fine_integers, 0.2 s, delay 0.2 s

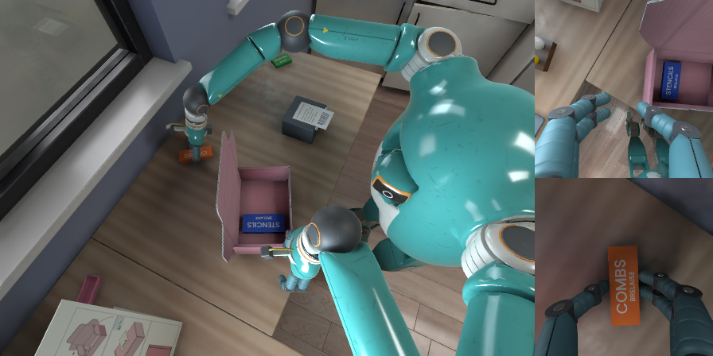R 672 -193 21, 27 6 -96, 18 -98 -1, 39, tips 0 -28 146, 12 28 146, -12 28 147. L 390 209 192, 27 0 -96, 2 -100 0, 36, tips 0 27 146, 12 -26 147, -12 -26 146. Base. Camera 406 337 824, 3 -47 -88, -100 1 -4
67168,-19316,2081,-30665,-2683,-4263,3906,0,-2818,14552,1151,2815,14629,-1151,2781,14655,38998,20949,19237,-31108,-371,-4308,3556,0,2676,14584,1152,-2602,14660,-1151,-2577,14646,0,0,0

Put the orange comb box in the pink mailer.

67153,-19317,3879,-30658,-2678,-4260,2258,0,-2233,14429,1151,2519,14599,-1152,2348,14583,39023,20923,19207,-31110,-370,-4304,3536,0,2689,14581,1151,-2592,14655,-1151,-2503,14636,1,18,-1
